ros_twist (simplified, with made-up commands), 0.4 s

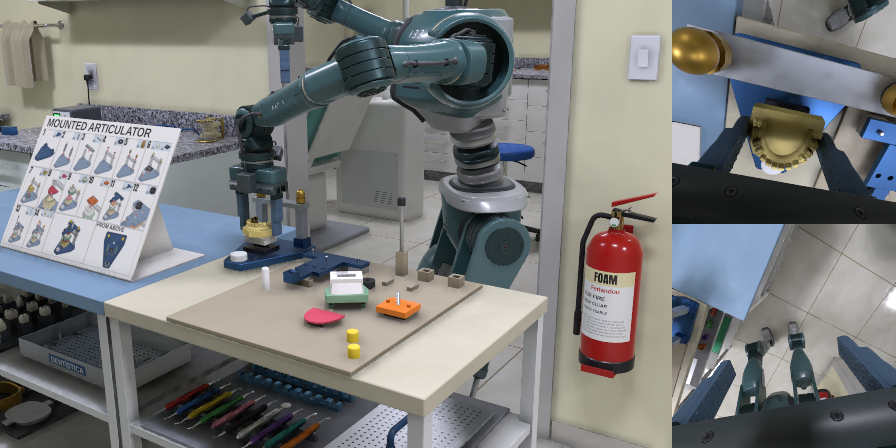R 398 -124 1191, 0 0 -100, 0 -100 0, 110. L 460 236 928, -1 0 -100, -77 64 0, 71. Base. Camera 416 1707 1332, -7 -96 -26, -100 8 -2

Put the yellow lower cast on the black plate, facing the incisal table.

right_twist: {linear: {x: 0.000, y: 0.000, z: 0.000}, angular: {x: 0.00, y: 0.00, z: 0.00}}
right_gripper: {position: 0.110}
left_twist: {linear: {x: 0.000, y: 0.000, z: -0.023}, angular: {x: 0.01, y: -0.02, z: 0.00}}
left_gripper: {position: 0.061}
cmd_vel: {linear: {x: 0.000, y: 0.000}, angular: {z: 0.000}}
